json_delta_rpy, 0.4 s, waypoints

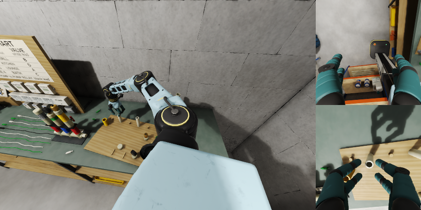R 518 -532 121, 8 -2 -100, -99 12 -8, 30, tips 19 -23 131, 19 23 131, -19 23 131, -19 -23 131. L 291 259 446, 0 0 -100, 0 -100 0, 112, tips 19 66 131, 19 -66 131, -19 -66 131, -19 66 131. Base. Head -74 43. Camera 75 -81 712, 20 -71 -68, -96 -27 0

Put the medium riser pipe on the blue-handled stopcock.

{"right": {"position": {"x": 0.3, "y": 1.3, "z": -15.1}, "rotation": {"roll": 0.0, "pitch": 0.0, "yaw": 0.1}, "grip": 0.16, "thumb": {"thumb_x": 0.0, "thumb_y": 6.0, "thumb_z": 0.0}, "index": {"index_x": 0.0, "index_y": -6.0, "index_z": 0.0}, "middle": {"middle_x": 0.0, "middle_y": -6.0, "middle_z": 0.0}, "ring": {"ring_x": 0.0, "ring_y": 6.0, "ring_z": 0.0}}, "left": {"position": {"x": 0.8, "y": -0.7, "z": -0.1}}, "base": {"forward": -0.2, "left": 0.3, "turn_left": 0.0}, "head": {"pan": 0.2, "tilt": 0.0}}
